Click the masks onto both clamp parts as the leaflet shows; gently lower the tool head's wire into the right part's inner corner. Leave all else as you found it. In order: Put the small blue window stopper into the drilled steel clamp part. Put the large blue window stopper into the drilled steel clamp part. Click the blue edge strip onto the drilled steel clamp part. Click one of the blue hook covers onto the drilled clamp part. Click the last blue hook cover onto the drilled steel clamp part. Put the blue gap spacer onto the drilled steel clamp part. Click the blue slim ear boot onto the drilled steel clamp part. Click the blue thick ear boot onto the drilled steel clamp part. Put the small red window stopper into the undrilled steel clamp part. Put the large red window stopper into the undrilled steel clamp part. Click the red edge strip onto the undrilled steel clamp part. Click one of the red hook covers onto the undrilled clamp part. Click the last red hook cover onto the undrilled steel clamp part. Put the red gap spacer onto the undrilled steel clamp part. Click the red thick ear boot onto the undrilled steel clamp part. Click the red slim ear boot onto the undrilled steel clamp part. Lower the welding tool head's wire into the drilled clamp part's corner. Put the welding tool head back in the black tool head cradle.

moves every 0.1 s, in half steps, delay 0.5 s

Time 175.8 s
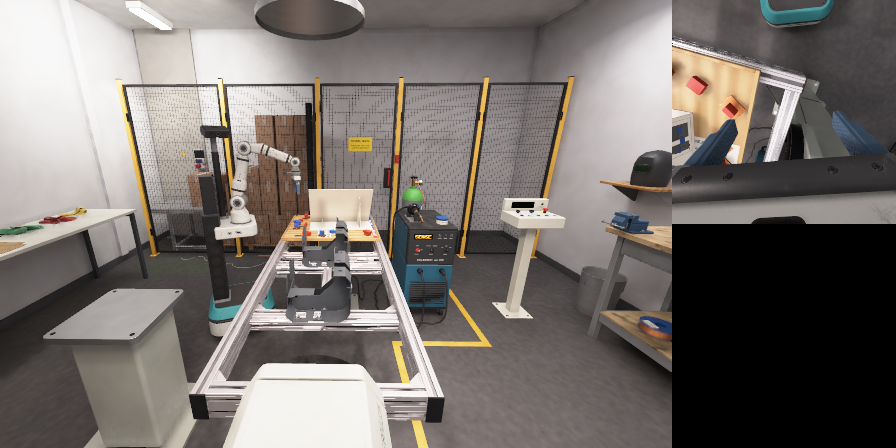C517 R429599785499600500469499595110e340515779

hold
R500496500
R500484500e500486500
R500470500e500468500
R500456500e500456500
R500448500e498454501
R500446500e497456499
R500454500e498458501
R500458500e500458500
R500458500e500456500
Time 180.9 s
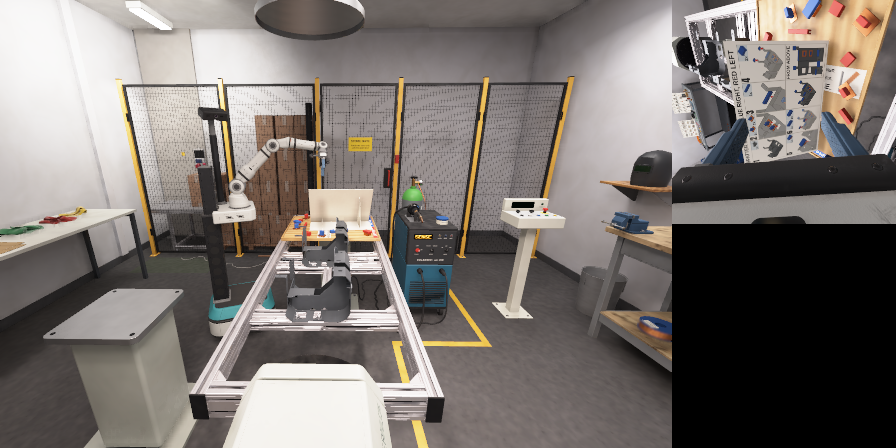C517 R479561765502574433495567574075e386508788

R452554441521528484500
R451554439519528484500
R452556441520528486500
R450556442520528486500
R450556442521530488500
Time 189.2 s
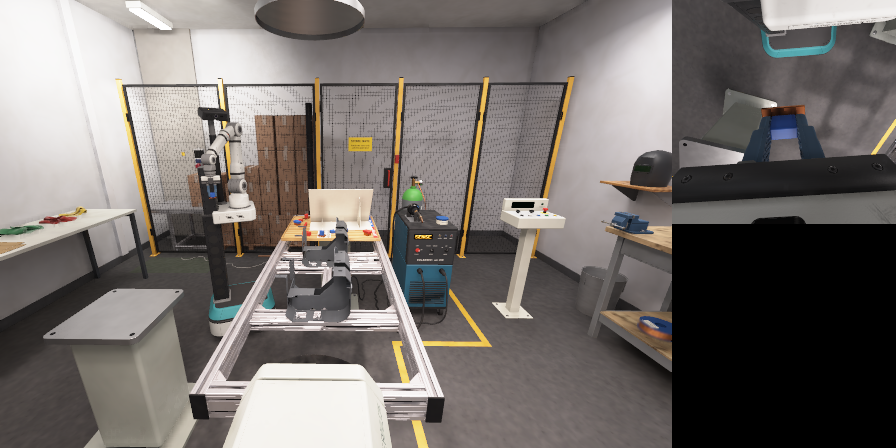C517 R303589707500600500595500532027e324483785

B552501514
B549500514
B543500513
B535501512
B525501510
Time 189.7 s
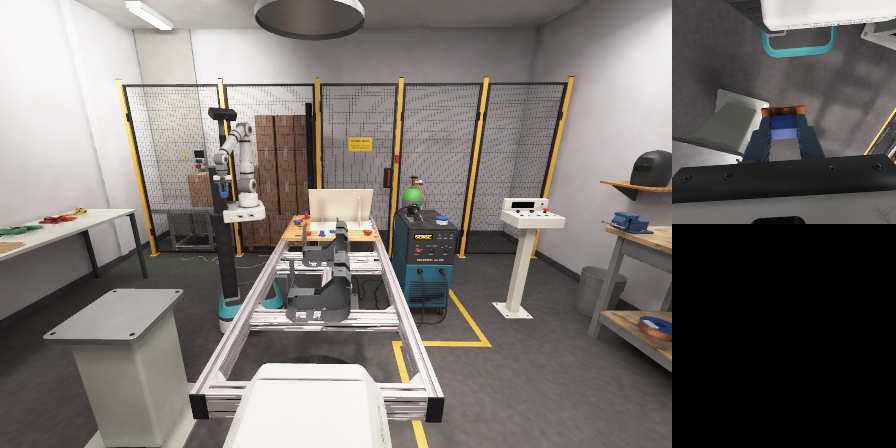C517 R324589714500600500594501533027e344483793

B513501506
B505501506
B502501511
B503501519
B504501528
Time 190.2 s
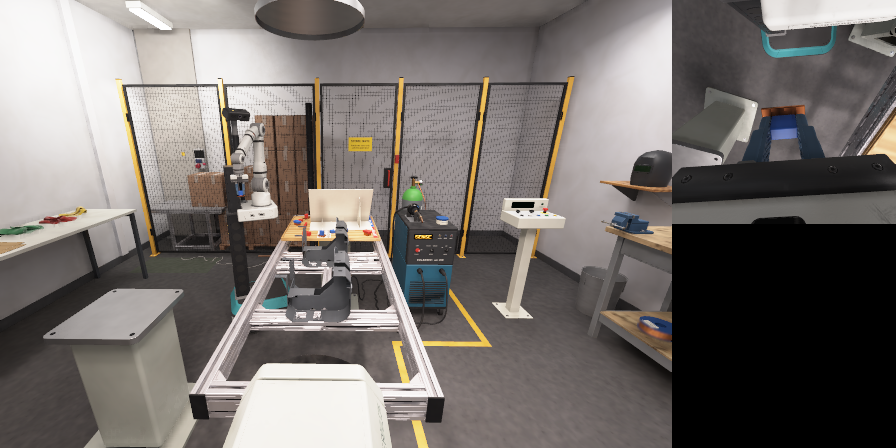C517 R346589721499600500593501536027e362483800

R503500501 B505500537
B507500548
B508500559
R504498503 B509500569
B511499577
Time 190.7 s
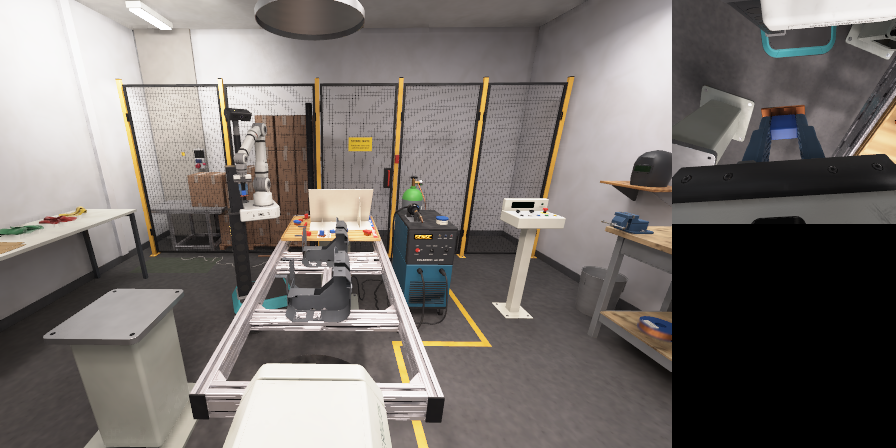C517 R350589722500600500592501539027e364483801

B512499587
B513499595
B513497603
R501500497 B513497612
B515498620
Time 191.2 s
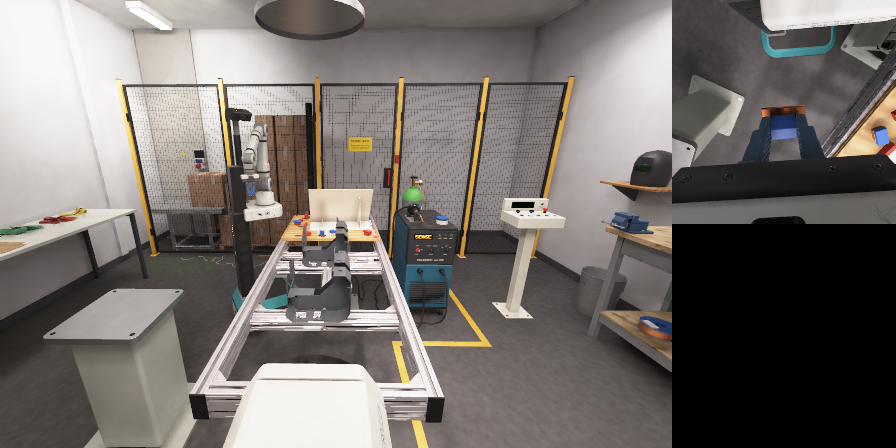C517 R363589725500600500586501552027e365483806

B517497626
B516494629
B516494637
B519496641
B519495643
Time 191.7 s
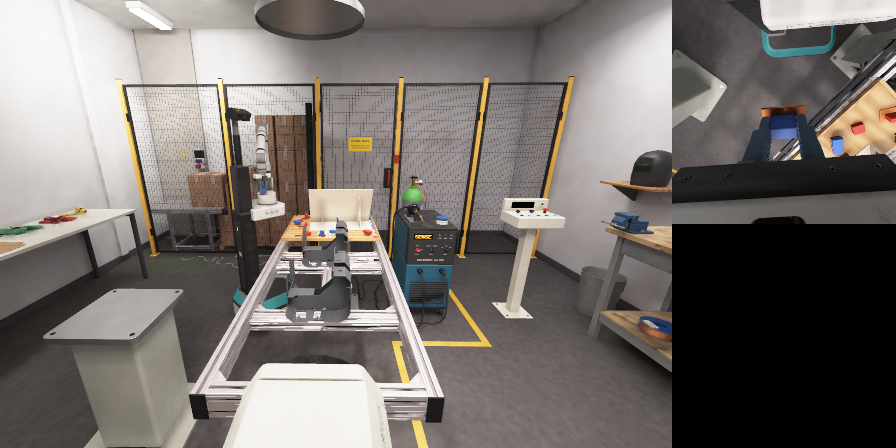C517 R383589735500600500571500571027e366483814

B514488630
B517491627
B518495624
B517489618
B516486612
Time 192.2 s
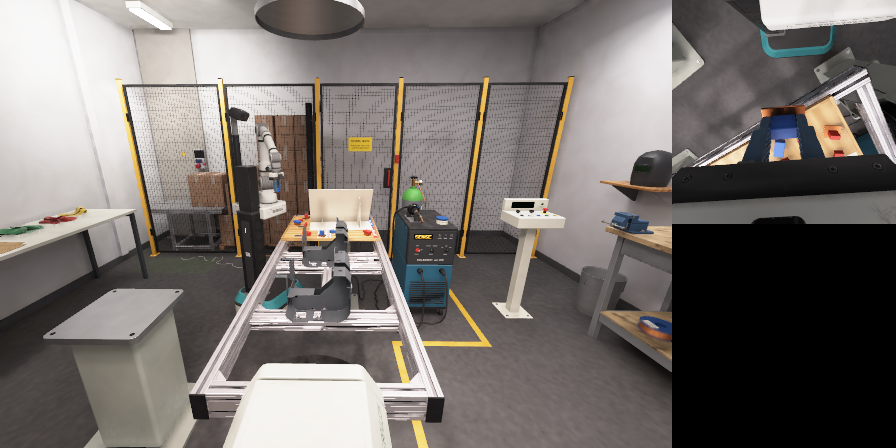C517 R403589756500600498545501589027e363483823

B519490611
B518489613
B515483600
B514484596
B513486592
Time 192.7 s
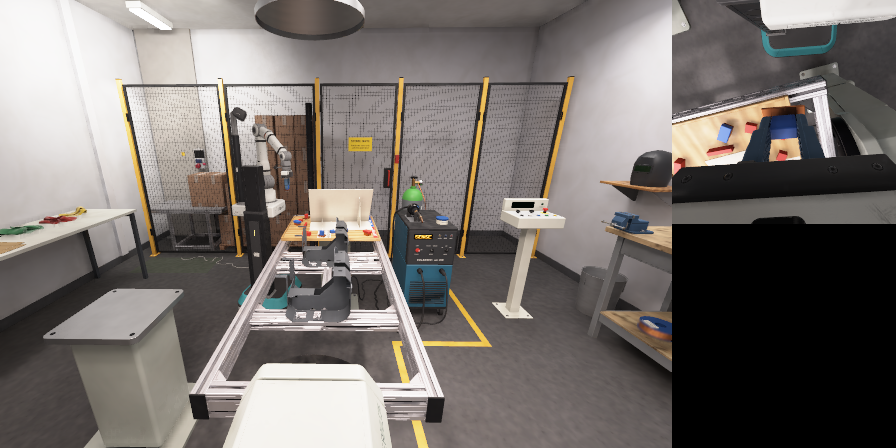C517 R418590772500600500518500598027e359483829

B509483583
B505480567
B505483553
B504483544
R491496504 B502481531
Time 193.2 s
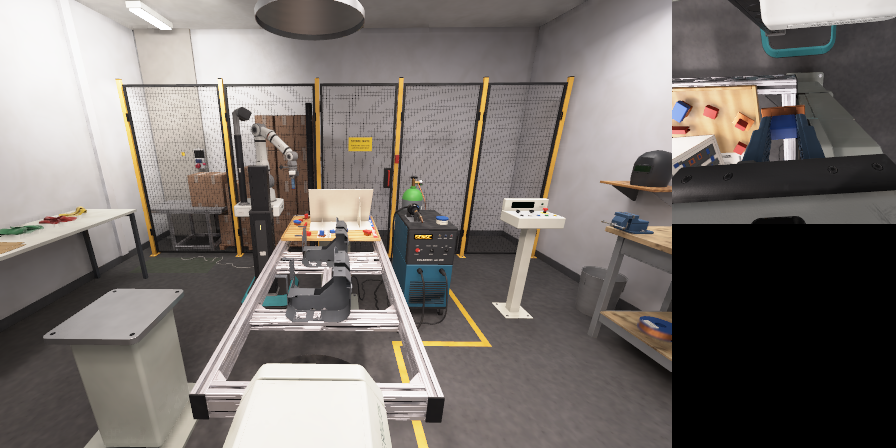C517 R422589794500600500494500600027e353483834

B499481522
B494481515
B486481508
B477481496
B470482483
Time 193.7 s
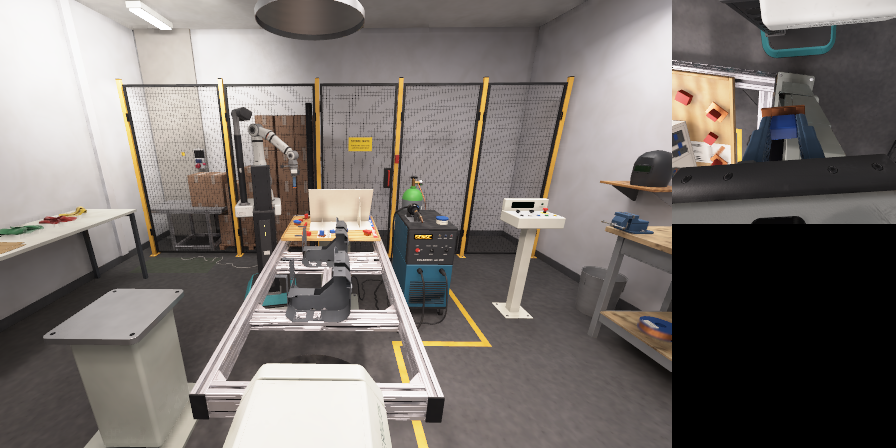C517 R424589804501600499482501598027e350483835

R502500495 B464483476
B459484472
B454485468
B450486464
B447488460
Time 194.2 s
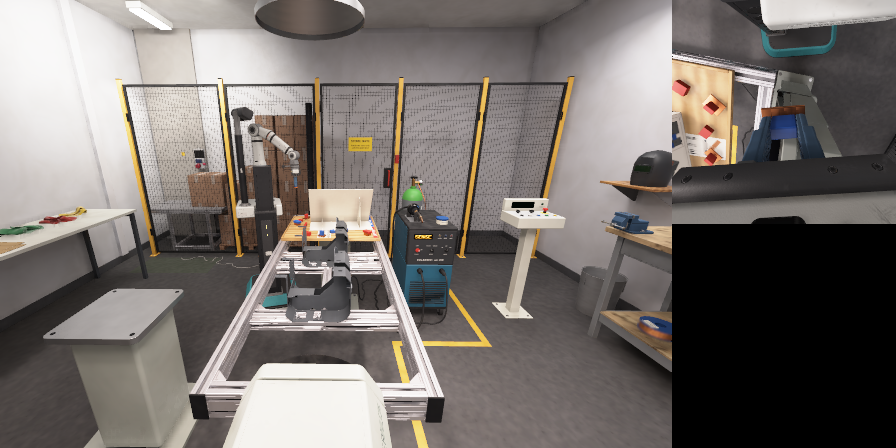C517 R427589800500600499477501597027e351483827

B445489458
R500500500500502500500 B445491456
R499500498 B446492455
B448493455
B451495456
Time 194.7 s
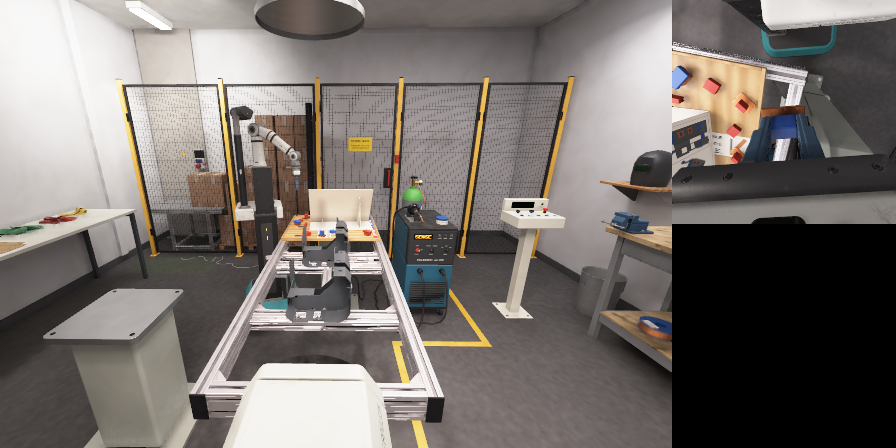C517 R431589777500600500478500598027e356483806

B456496457
B461497459
B468498463
B475499467
B482499473
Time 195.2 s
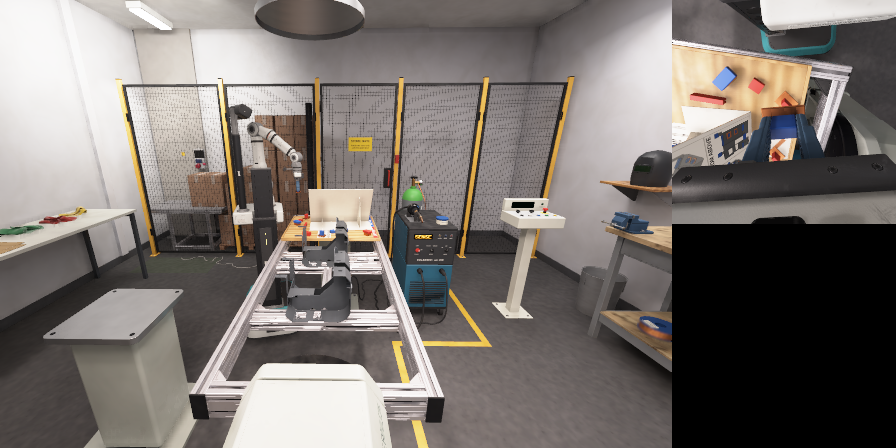C517 R436589750500600500483500598027e362483781

B489500479
hold
hold
R500498504
hold
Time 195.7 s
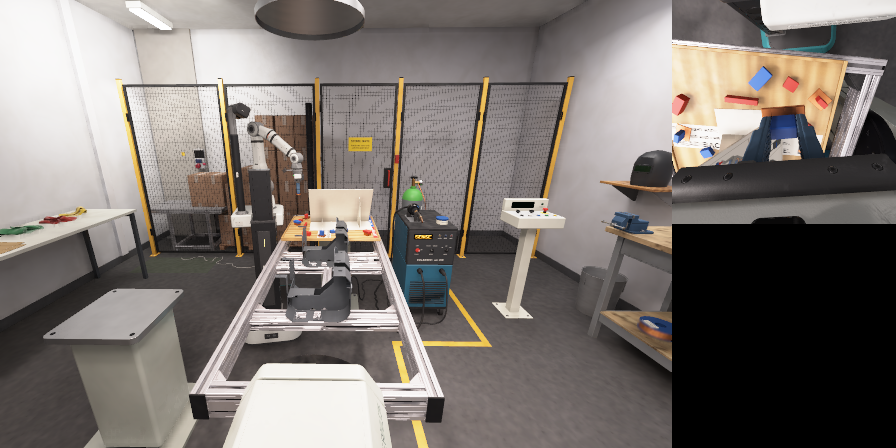C517 R438589732500600500488500599027e366483767

hold
hold
B500500500
B496500499
B490500497
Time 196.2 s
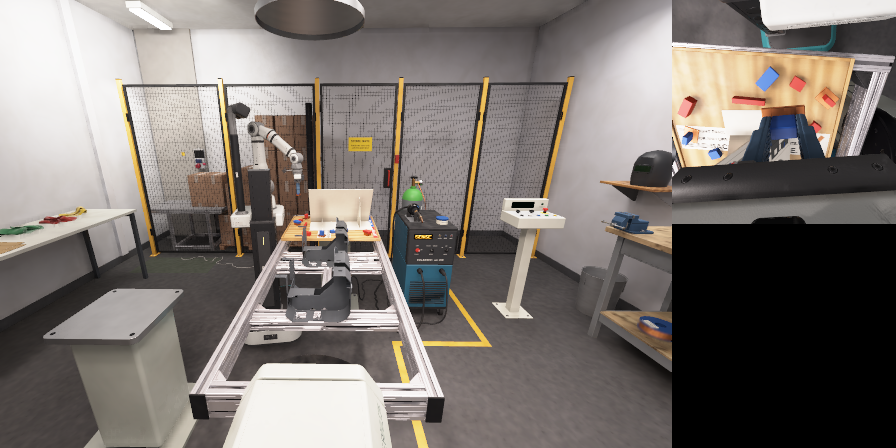C517 R438589729500600500490500599027e366483766

B483500495
B476500491
B469501487
B464501483
B459501482
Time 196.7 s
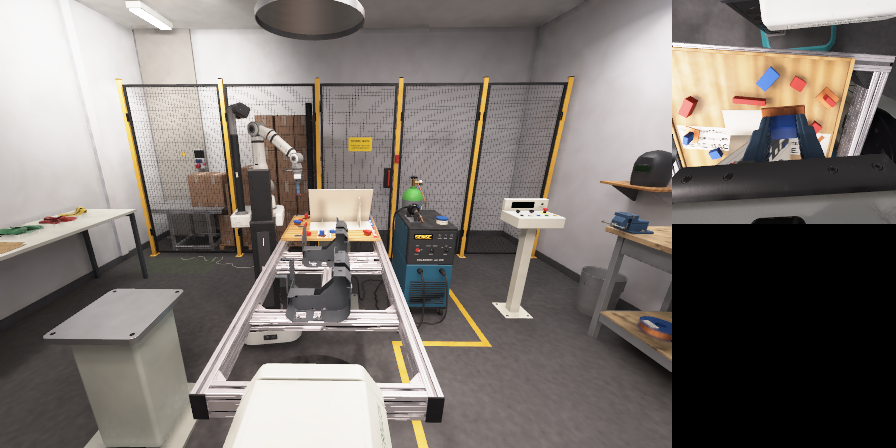C517 R438589728500600499490501599027e367483764

B454501480
B451502478
B449502477
B448503478
B449503480
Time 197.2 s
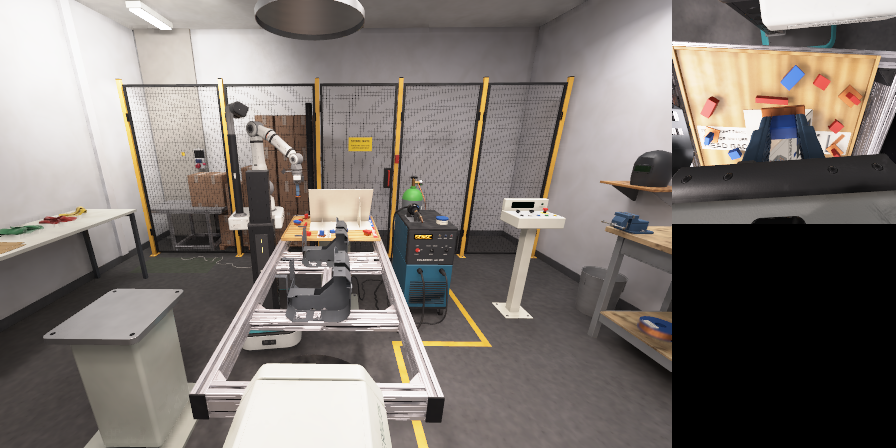C517 R439589710500600500492500600027e369483748

B451503481
B454504484
B457504488
B462504493
B469505498
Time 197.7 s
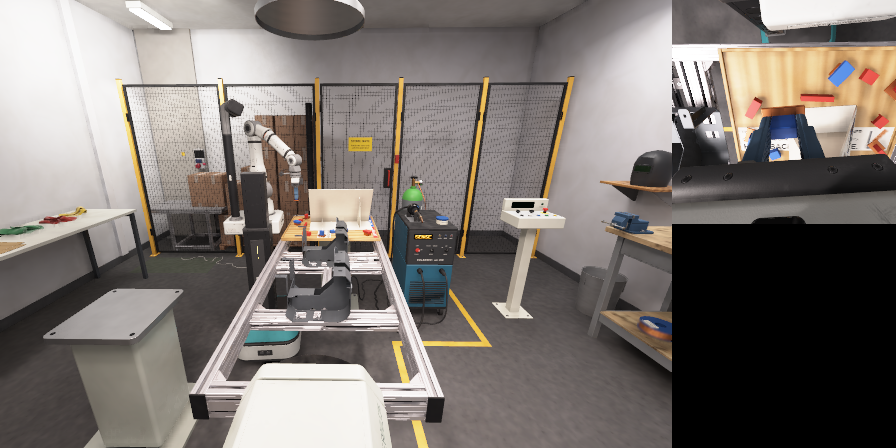C517 R440589680500600500498500600027e371483722

B475505502
B482505507
B489506508
hold
hold
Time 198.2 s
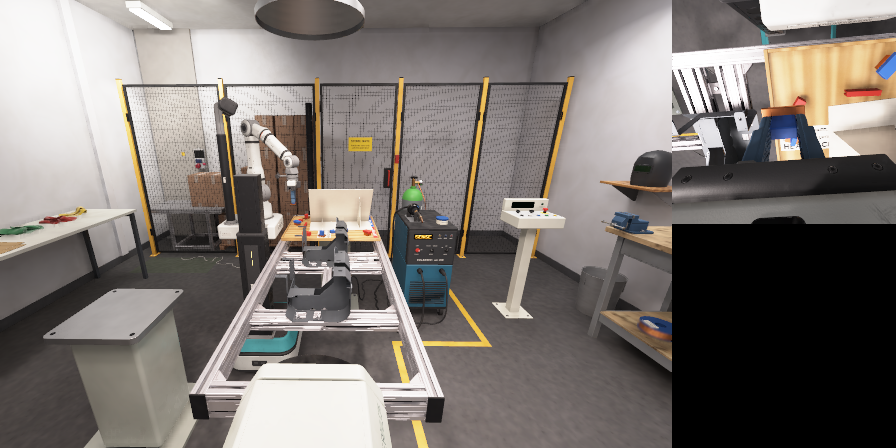C517 R438589654500600500505500600027e373483701

hold
hold
hold
hold
hold
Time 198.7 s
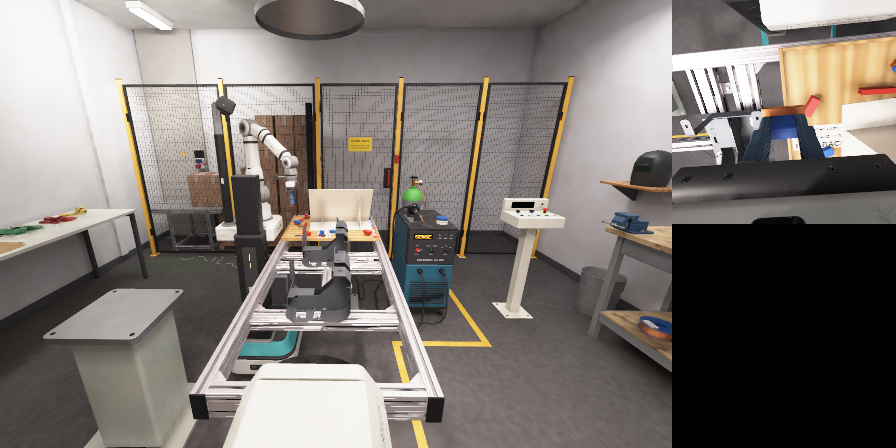C517 R438589649500600500505500600027e372483696

hold
R505506491 B500500500
R509514478
R519526456
R528536438
R535546424
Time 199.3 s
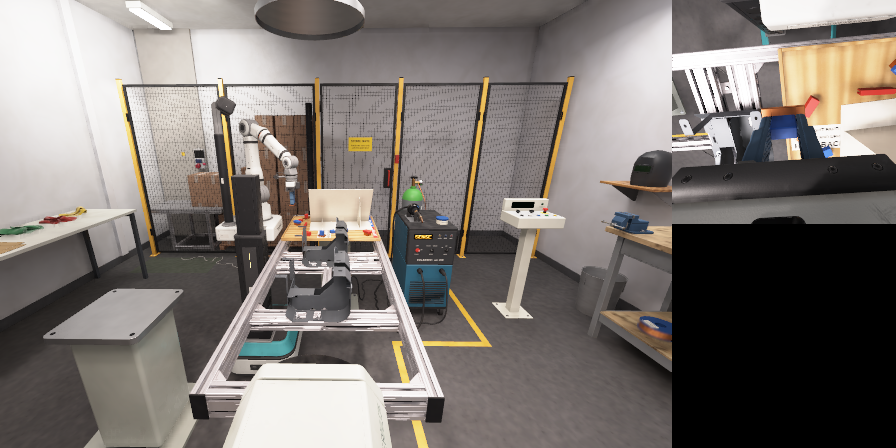C517 R438589650500600500504500600027e372483696

R536552417
R534558413
R536560417
R540568426
R547574440
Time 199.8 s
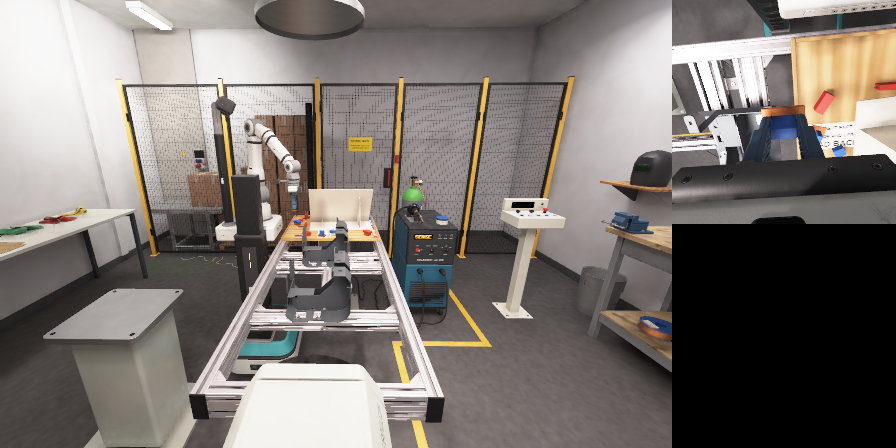C517 R444597638500600500504500600027e386483686

R556580465
R566582489
R577578508
R583570516
R587564516
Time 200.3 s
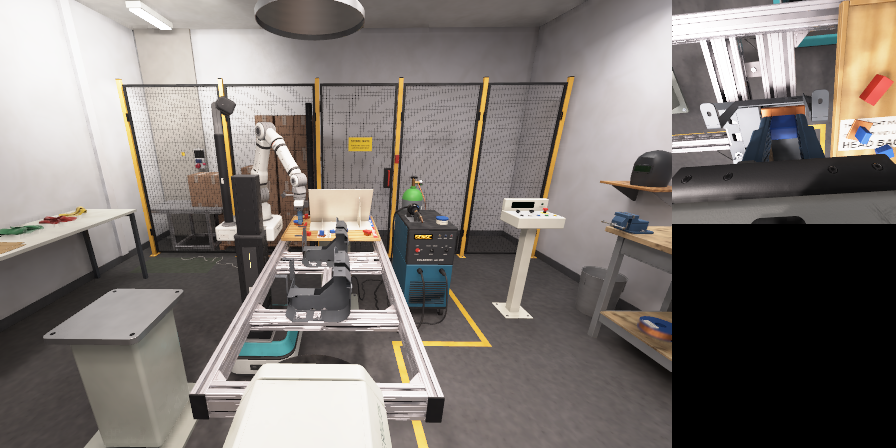C517 R454614618500600500505500600027e406490665

R585560515502500499500
R567558511
R544554508
R522542505
R508526503
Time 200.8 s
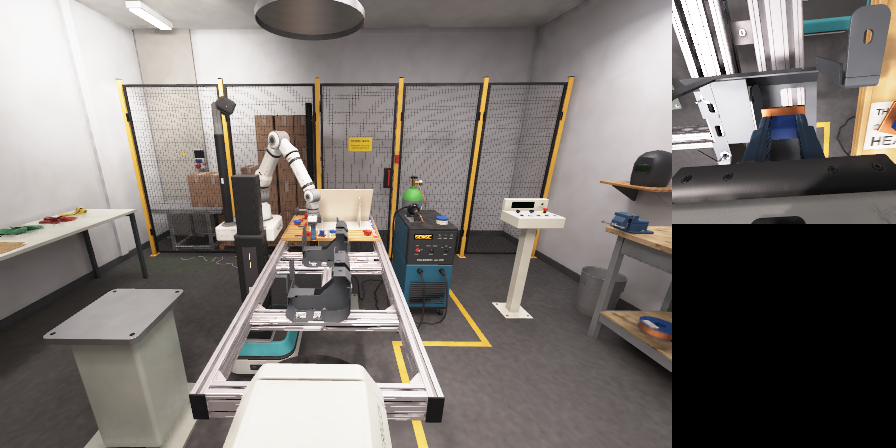C517 R473634618500600500505501600027e426503655

R500512500
hold
hold
hold
R501500502
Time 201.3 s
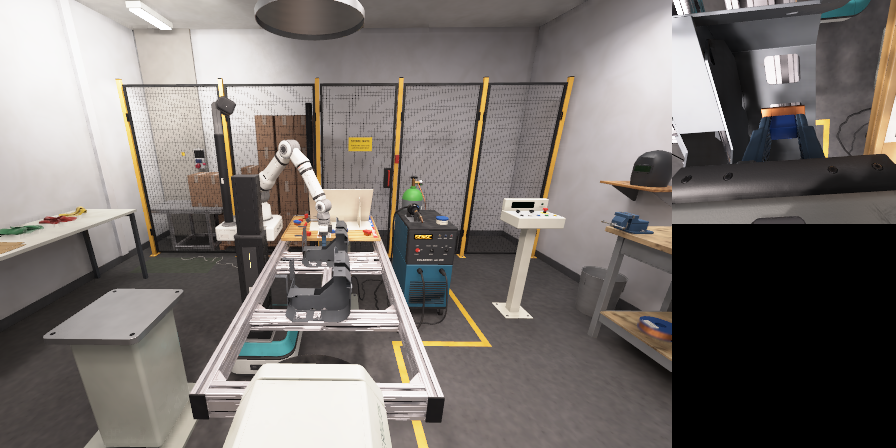C517 R484646620500600500505500600027e438513651

R503502501
R504506503
R504508503
R504510503500502500500
R504510503
R504508503
R503508501
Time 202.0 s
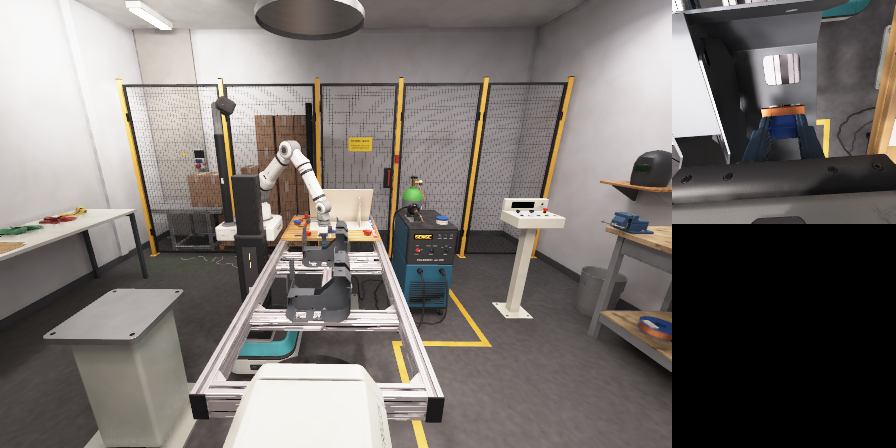C517 R484647620500600500505500600027e438513651

R503510501
R501510502
R501510502
R500510500
R500510500
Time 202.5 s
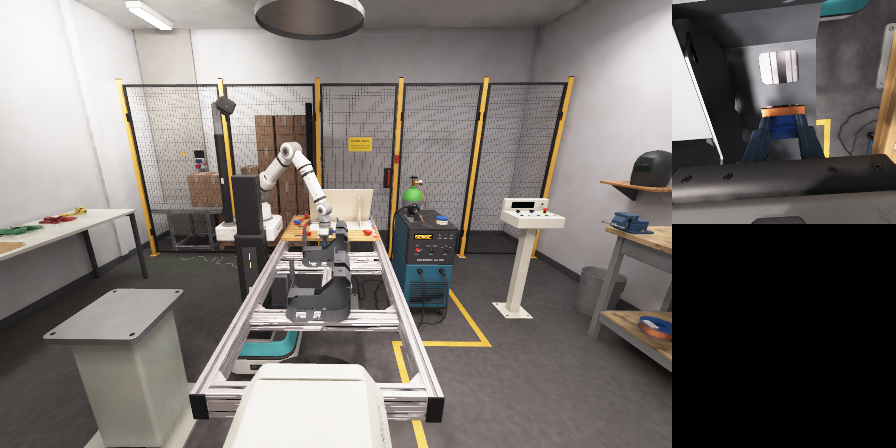C517 R485650621500600500505500600027e440515650

R500508500
R500508500
R500498500
hold
hold
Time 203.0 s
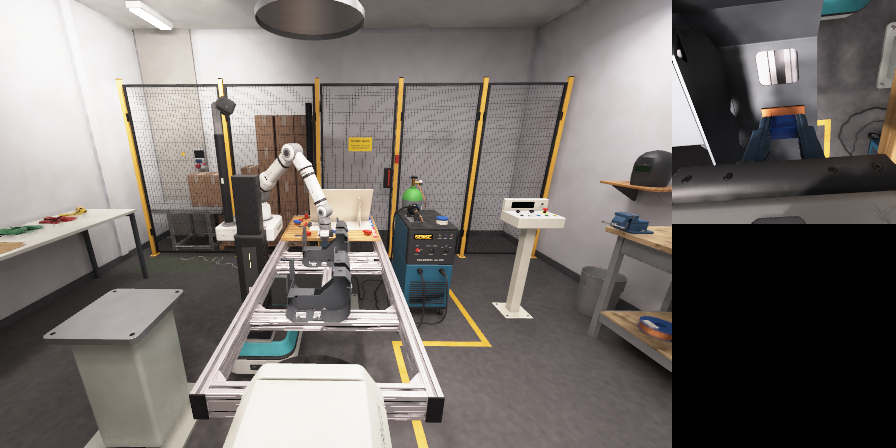C517 R485653621500600500505500600027e441517649

hold
hold
hold
R500500500500500500513
hold
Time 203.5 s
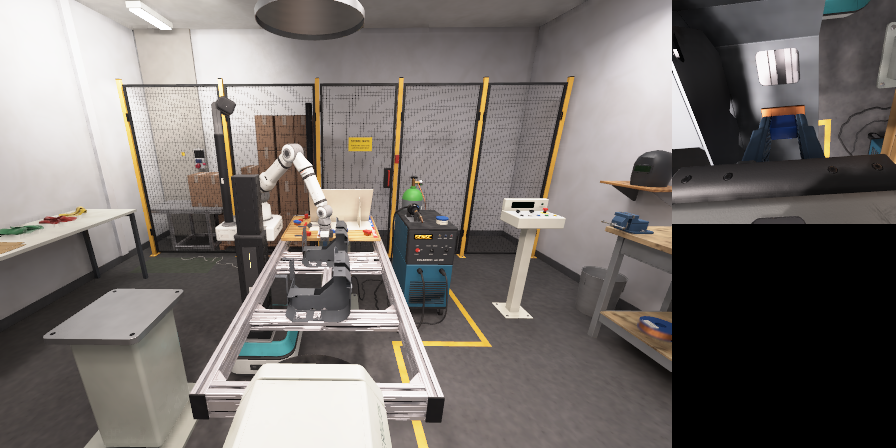C517 R485653621500600500505500600027e441517649

hold
hold
hold
hold
R498488501
R499474503500498500500
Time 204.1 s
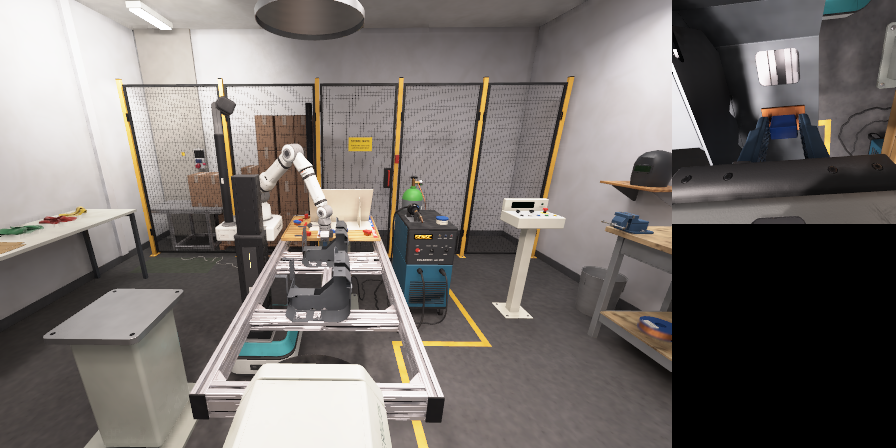C517 R485653621500600500505500600040e441517649

R494460505500492500500
R487452510500484500500
R480458518500474500500
R474470525500466500511
R475480532498462501500
R479480536498462501500
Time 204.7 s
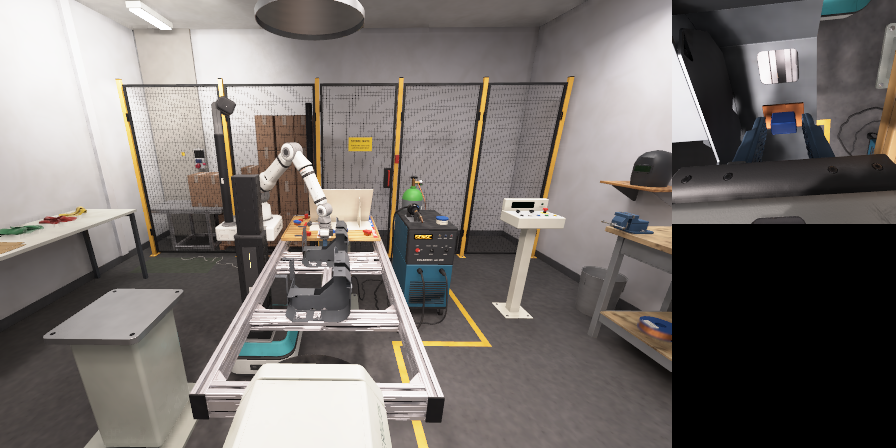C517 R485649621500600500503500600040e439514651

R487478539500464500500
R494476538500464500500
R498476538501464502500
R499478540501464502500
R500478542500462500500
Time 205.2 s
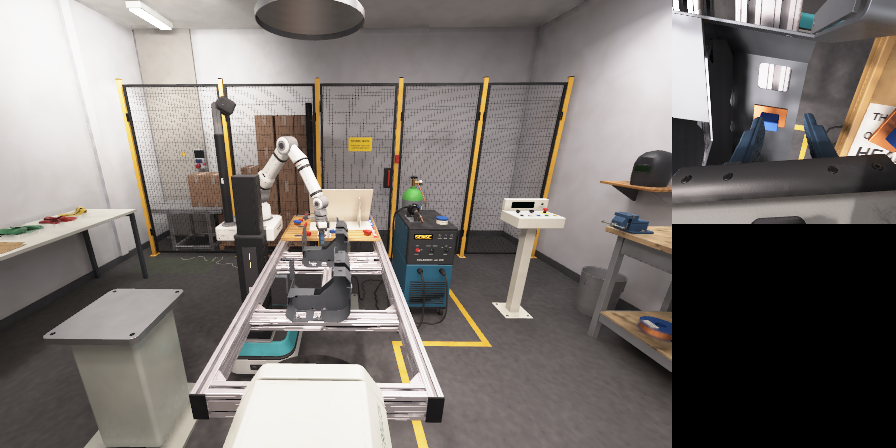C517 R479641628500600499474501597051e433506657

R500478542500462500500
R502478541500464500500
R504480540500464500500
R503480543500464500500
R503478543500464500500
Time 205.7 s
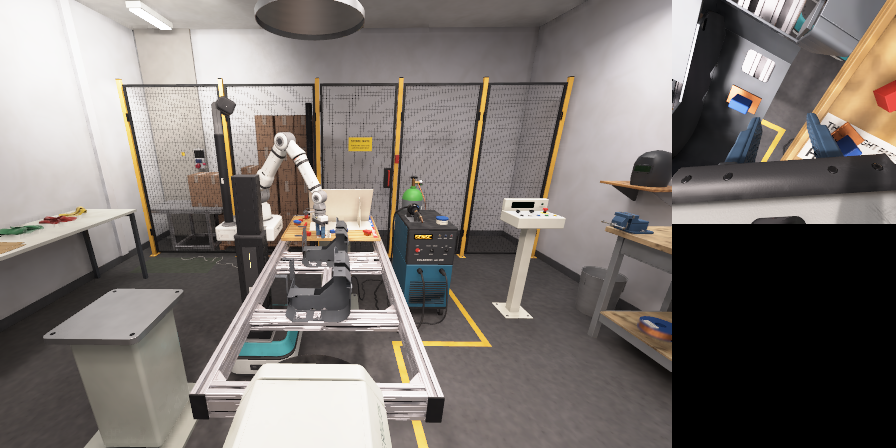C517 R478635638500600500444500583051e429501664

R502478541500464500500
R503478539500464500500
R504480536501468502500
R504482531501472502500
R502490528500480500500
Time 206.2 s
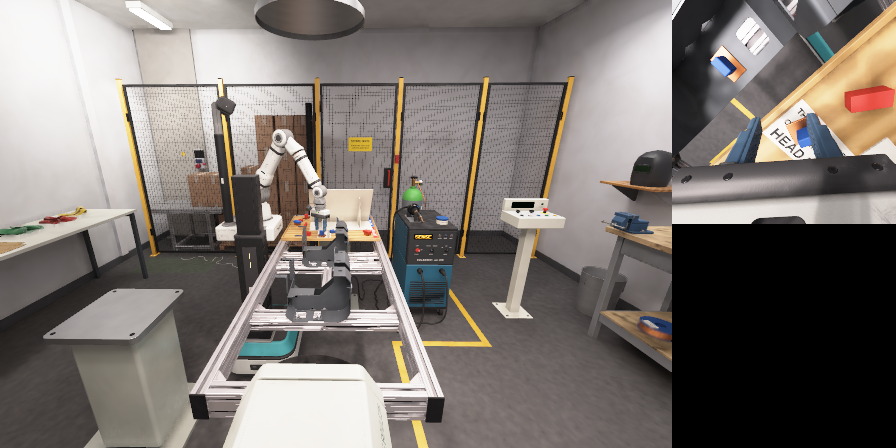C517 R478629649500600499420501560051e425497671

R500500524500486500500
R501512515
R503518505
R500512500
hold
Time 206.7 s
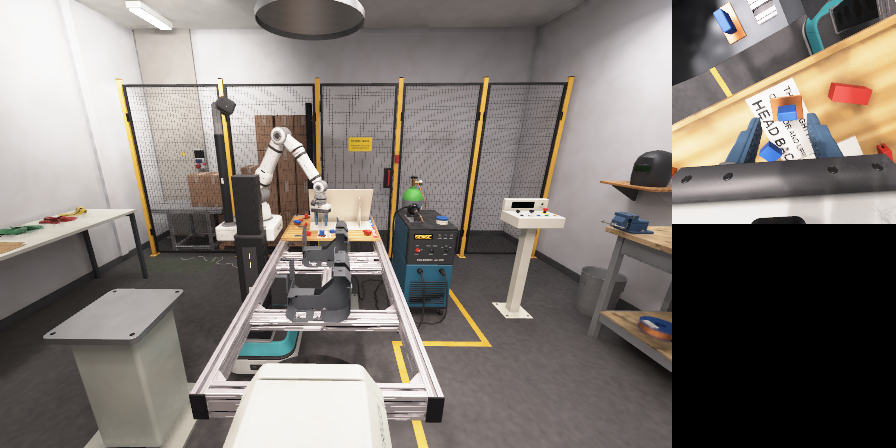C517 R479625658500600500407500537051e422494677

hold
R500500500
R500502500
R500508500
R502518499
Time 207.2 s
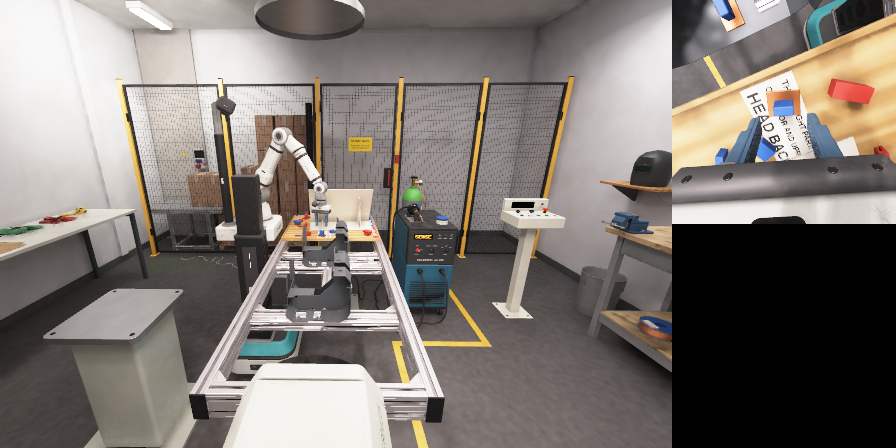C517 R479627660500600500406500534051e424495677

R502534499502502499500
R502544499
R499544498500502500500
R500536500
R500526500
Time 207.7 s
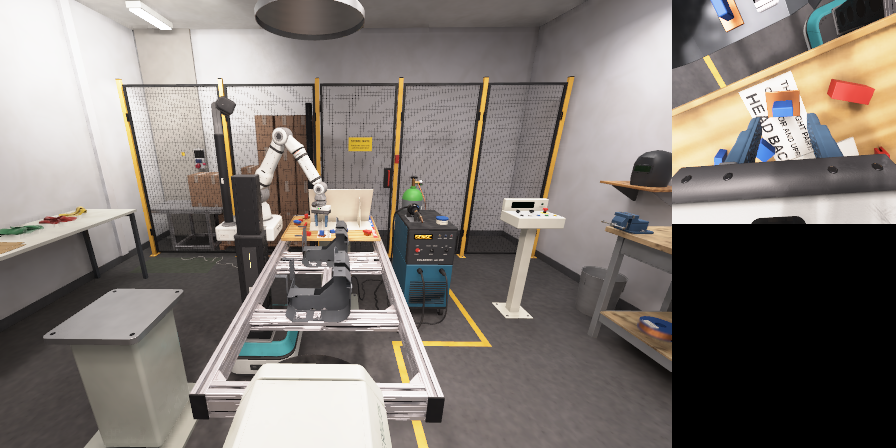C517 R479629660500600500406500534051e426496677

R500516500
hold
R500502500
R500500500500500500460
R500500500500500500460
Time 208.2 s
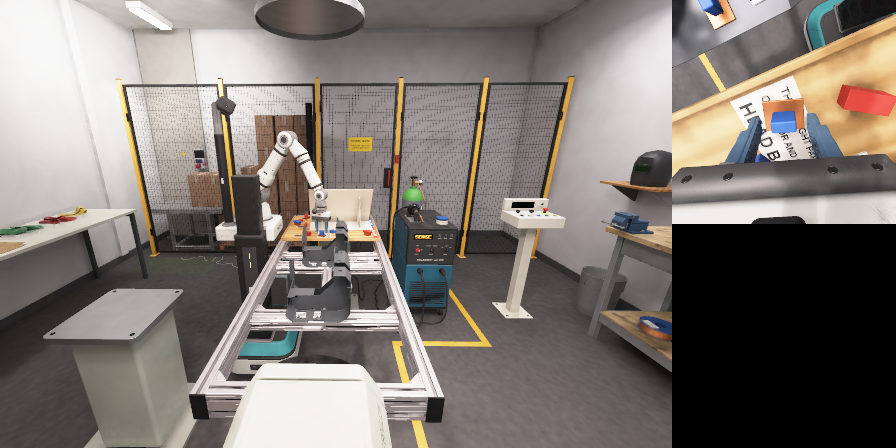C517 R479639660500600500406500535051e433500674

R500500500500500500460
R500500500500500500460
hold
hold
hold
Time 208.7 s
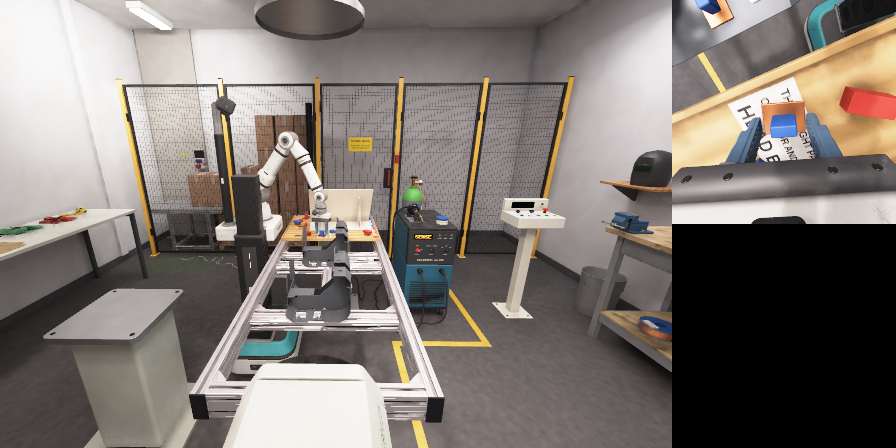C517 R479640660500600500406500535041e433501674

hold
R500486500
R499474498500502500500
R498464490500510500500
R496462482500520500500
R494472469500528500500
R492486460500534500500
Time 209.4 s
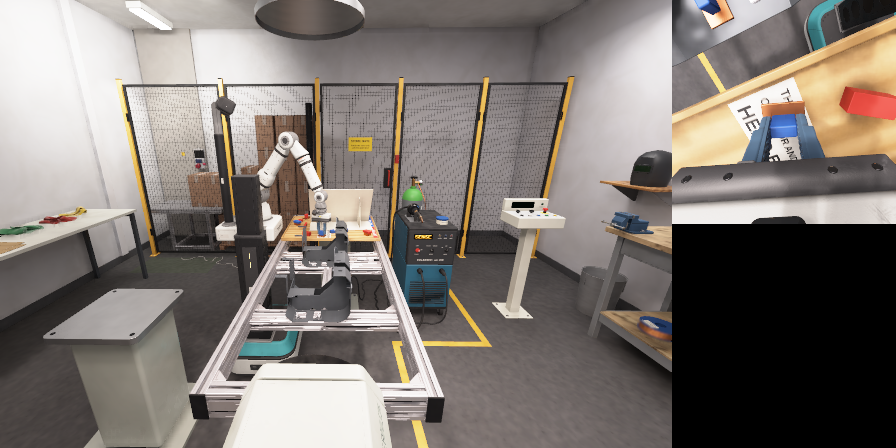C517 R479640660500600500406500535027e433500674

R492496455500538500500
R494498454500538500500
R494498454500538500500
R494498454500538500500
R494500454500538500500
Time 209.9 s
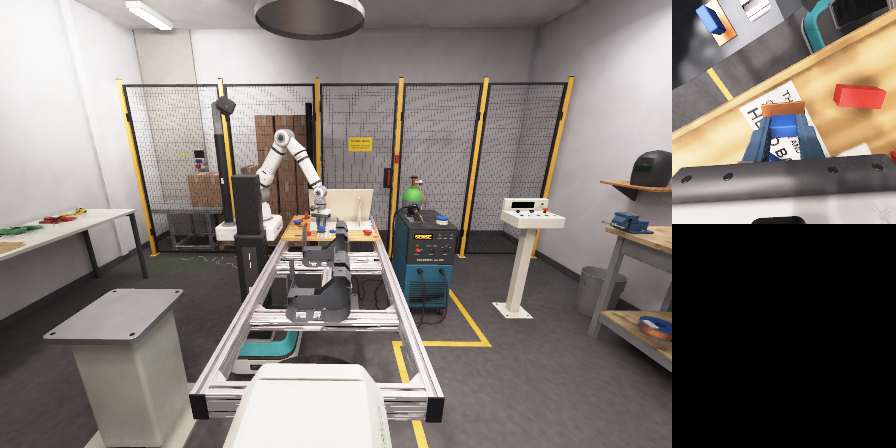C517 R478632655500600500413500549027e427497673

R494502454500538500500
R495504456500538500500
R495510456500538500500
R496514458500538500500
R494518459499538498500
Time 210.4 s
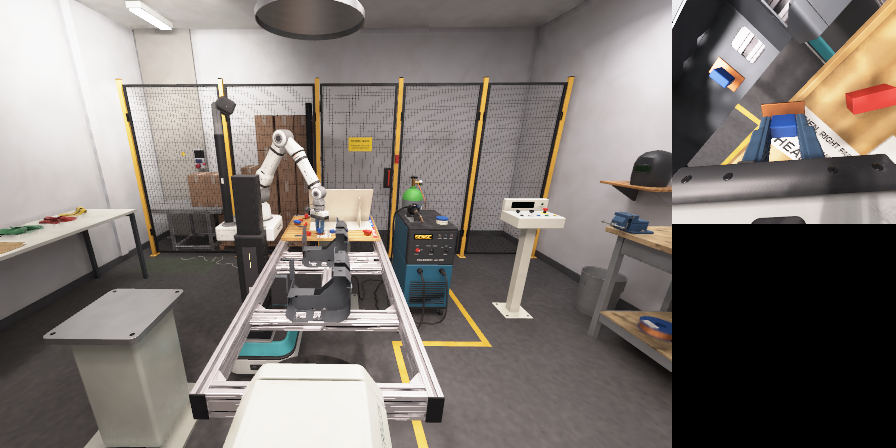C517 R477632643500600501435500576027e427498667

R490520460499538498500
R485520463500538500500
R483522468500538500500
R481526474498536501500
R483534482498530501500
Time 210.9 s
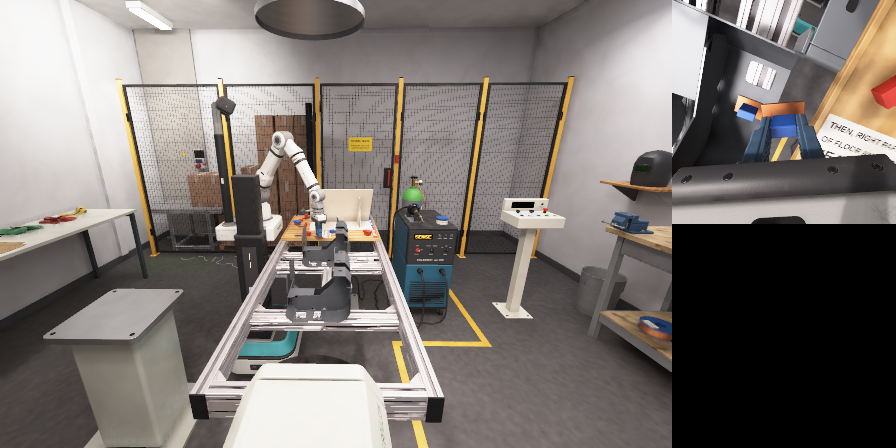C517 R476634631500600501465499594027e428501660

R488540488500520500500
R495538494500510500500
R499528498500504500500
hold
R498502501
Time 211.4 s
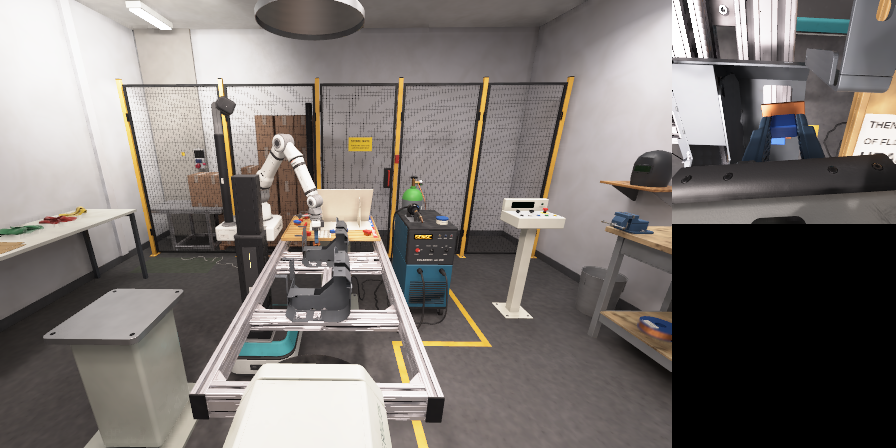C517 R472641623500600500498500600027e429505653

hold
hold
R500500500
R500504500
R500506500
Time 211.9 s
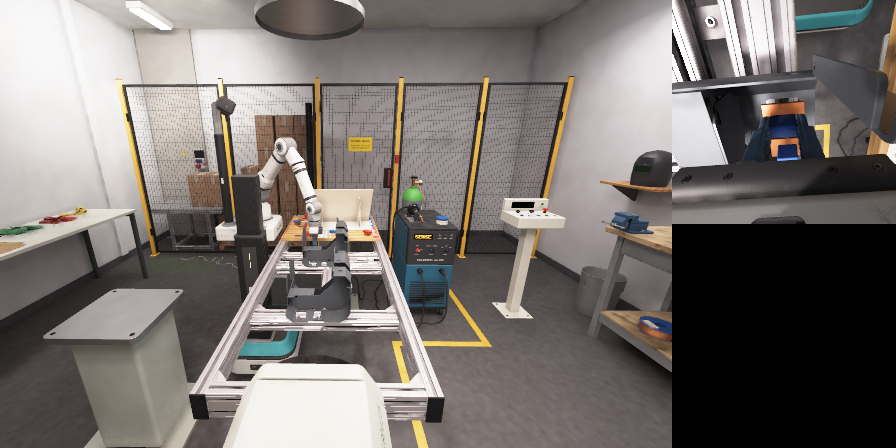C517 R471648622500600500505500600027e432509650

R500508500
R500508500
R500508500
R500508500
R498510501
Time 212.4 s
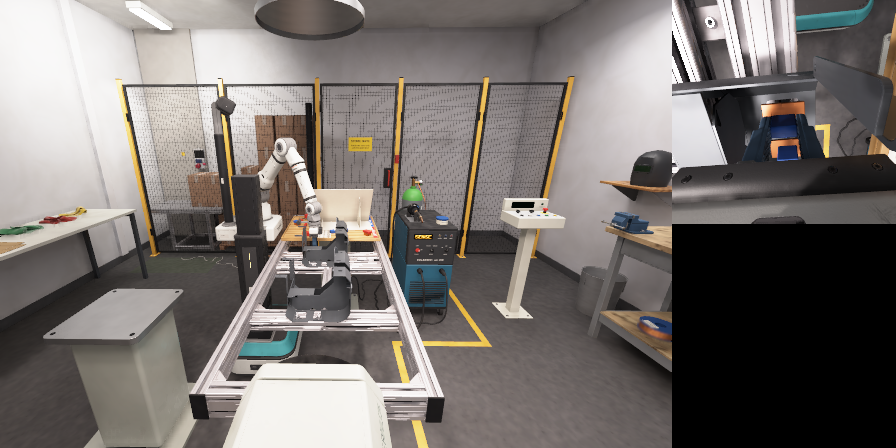C517 R470649621500600500505500600027e433509650

R498510501
R501508502
R501508502
R500508500
R500498500
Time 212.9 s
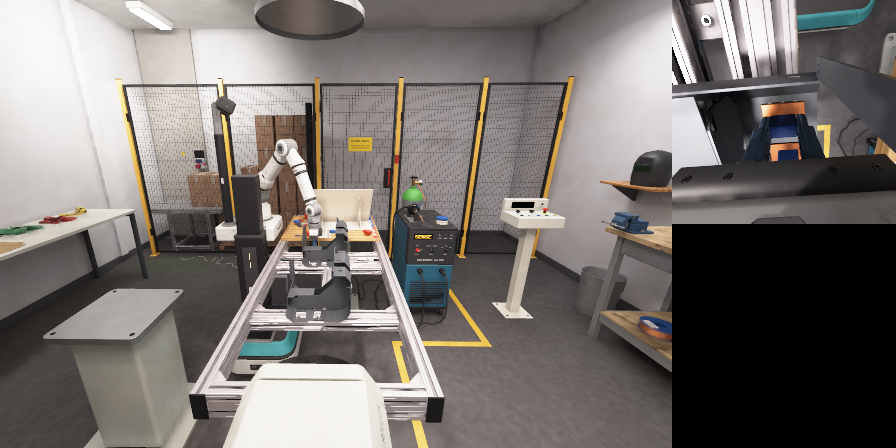C517 R470651621500600500505500600027e434511649

hold
hold
hold
hold
hold
